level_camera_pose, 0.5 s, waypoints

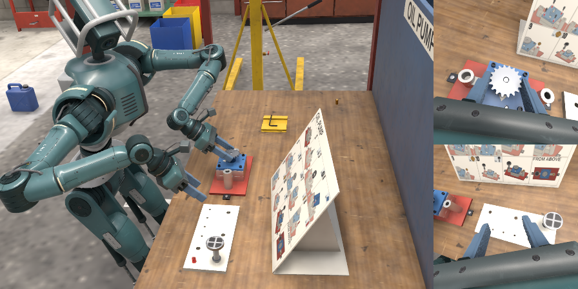R -105 715 974, 62 77 17, 26 0 -96, 58. L -18 792 1277, 77 64 -7, -9 0 -100, 53. Base. Camera 1743, -4 51 86, 100 8 0
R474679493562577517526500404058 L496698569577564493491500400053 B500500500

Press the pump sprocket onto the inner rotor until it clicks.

L496698569577564493491500400072
